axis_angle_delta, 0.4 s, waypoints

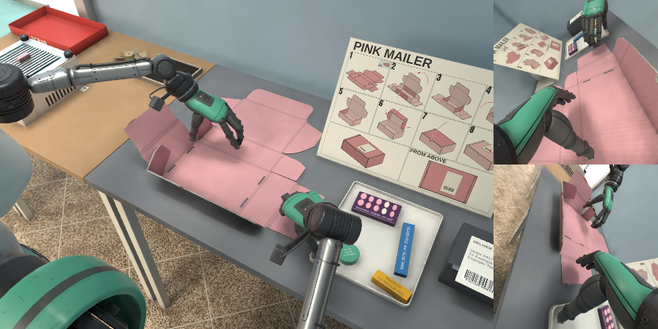R 505 -288 43, 22 -2 -98, 48 87 9, 96, tips 15 -12 123, 21 106 124, 4 107 125, -13 107 122, -28 104 102. L 627 16 67, 0 -1 -100, -30 95 0, 96, tips 15 13 123, 21 -105 124, 4 -106 125, -13 -107 122, -28 -104 102. Base. Camera 29 -494 783, 57 40 -72, 53 -85 -5

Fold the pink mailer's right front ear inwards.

right position: -1.3 -0.8 -0.5; rotation: -0.69 -0.04 -0.72 0.5; thumb: 0.0 0.0 0.0; middle: 0.0 0.0 0.0; ring: 0.0 0.0 0.0; little: 0.0 0.0 0.0
left position: 0.0 0.1 -5.0; rotation: -0.49 -0.87 0.01 0.3; thumb: 0.0 0.0 0.0; index: 0.1 -0.1 -0.1; middle: 0.0 -0.1 0.0; ring: 0.0 0.0 0.0; little: 0.0 0.0 0.0
